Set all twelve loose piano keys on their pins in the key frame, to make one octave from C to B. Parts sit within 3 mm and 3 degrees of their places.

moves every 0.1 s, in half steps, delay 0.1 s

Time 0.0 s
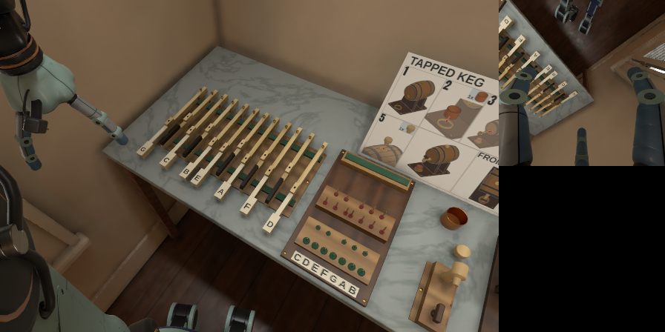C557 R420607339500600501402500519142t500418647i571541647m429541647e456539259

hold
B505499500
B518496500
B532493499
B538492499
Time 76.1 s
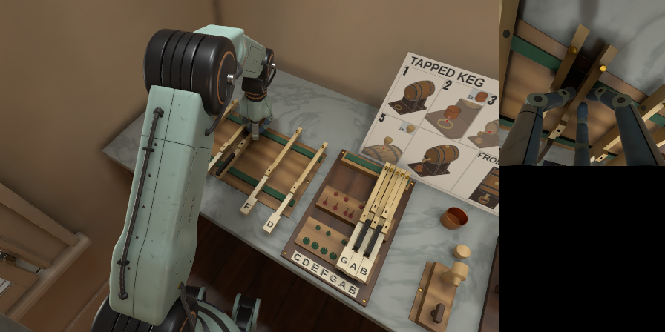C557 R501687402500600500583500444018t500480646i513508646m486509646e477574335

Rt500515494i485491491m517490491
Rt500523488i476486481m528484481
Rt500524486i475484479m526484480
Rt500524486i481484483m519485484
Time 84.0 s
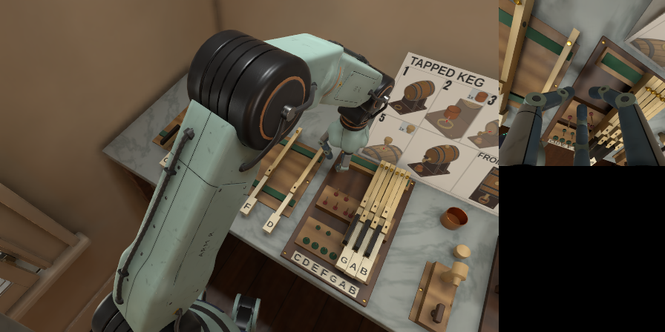C557 R549671366501600502583500445026t500479647i518511647m482511647e493562315

R413510552499500503500
R417516549499500503500
R424522544
R440522535
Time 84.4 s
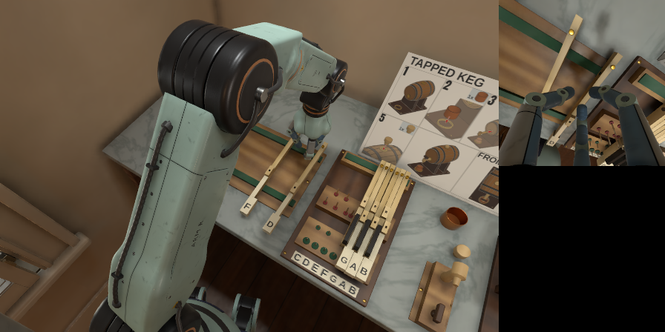C557 R531674377500600500583500444026t500479647i518511647m482511647e486563320

R459518523
R479510513500500500500
R491504505
hold
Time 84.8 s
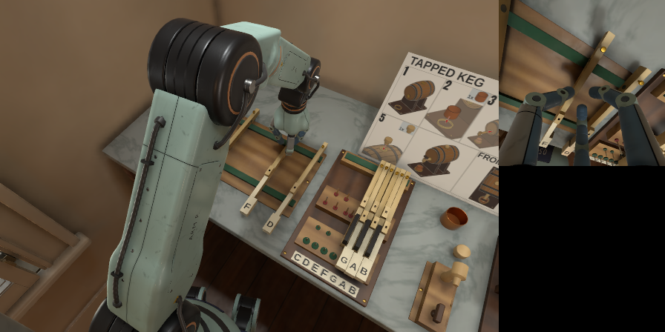C557 R523677382500600500583500444026t500479647i518511647m482511647e484564322

hold
hold
hold
R500510500
R500520500
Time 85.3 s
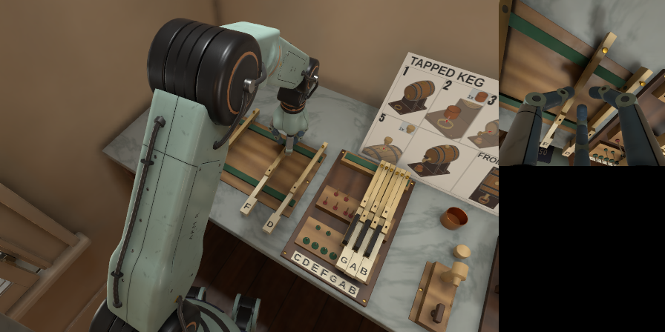C557 R523677382500600500583500444026t500479647i518511647m482511647e484564322

R500532500
R500538500
R500532500
R500522500
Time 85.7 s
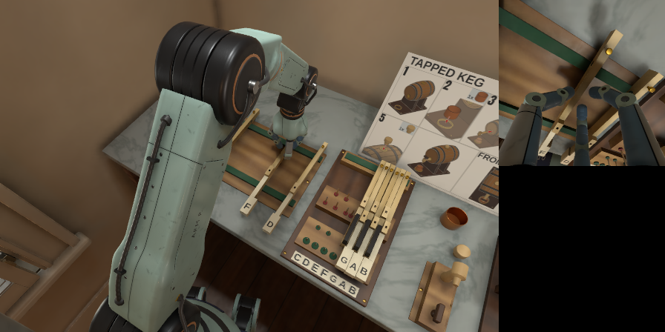C557 R523684382500600500583500444026t500479647i518511647m482511647e486566324

R500512500
hold
hold
Rt500505500i496497500m505497500
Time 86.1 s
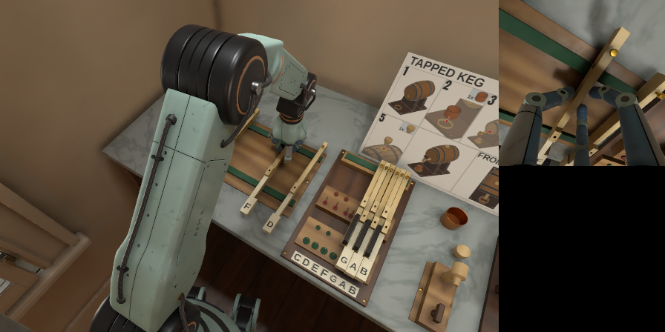C557 R523687382500600500583500444026t500479647i518511647m482511647e486568325

hold
Rt500505500i496497500
Rt500503500i495497500m505497500
Rt500502499i498499499m502498499
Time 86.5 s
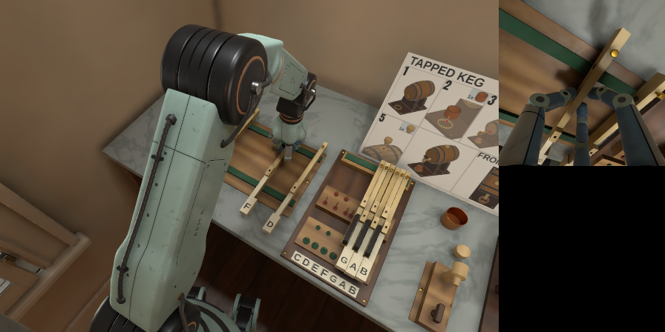C557 R523687382500600500583500444018t500483647i515508647m486508647e486568325

Rt500511494i487493492m513492492
Rt500520489i478487484m522486484
Rt500524486i475484481m526484480
Rt500525485i482484485m520483483
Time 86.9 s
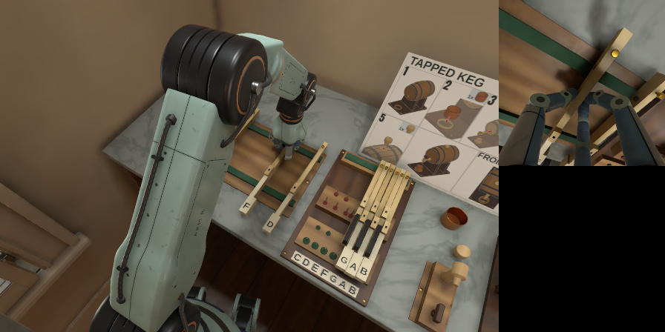C557 R523687382500600500583500444007t500484646i506507643m494507644e486568325

Rt500526485i480484483m522484481
R500498500t500524486
R500488500
R500476500
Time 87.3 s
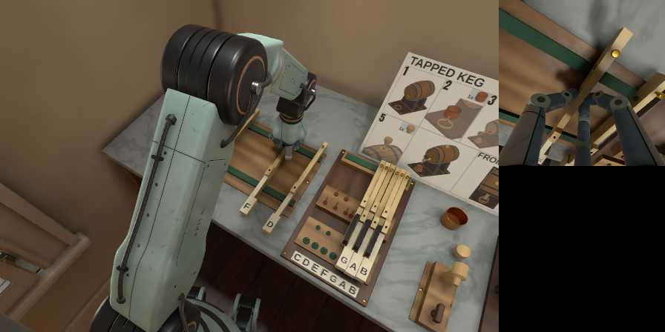C557 R523686382500600500583500444006t500485646i505507643m495507643e486568325

R500462500
R500452500
R500458500
R500472500
